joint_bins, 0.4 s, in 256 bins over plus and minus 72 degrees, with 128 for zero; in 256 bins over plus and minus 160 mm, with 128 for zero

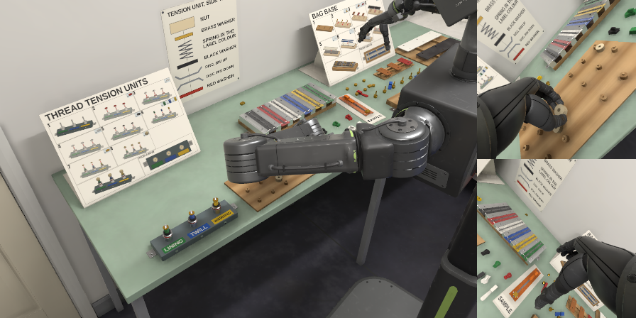R joints 34 91 -20 126 -103 71 -142, 442 -360 291, 0 0 -100, 100 0 0, 81, tips 13 -10 103, 18 89 104, 3 90 105, -11 90 102, -24 88 86. L joints 80 40 -113 125 27 -65 89, 434 75 63, 0 0 -100, -96 28 0, 14, tips 13 -25 104, 20 -52 105, 6 -53 105, -8 -35 47, -18 -35 43. Torso joints 779. Base. Camera -157 873 933, 54 -53 -65, -72 -69 -4

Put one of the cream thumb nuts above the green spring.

128 128 128 128 128 128 128 255 128 128 128 128 128 128 128 128 128 128 128 128 128 128 128 136 154 125 130 134 137 120 0 128 128 128 128 128 128 128 128 128 128 128 128 128 128 128 128 128 128 128
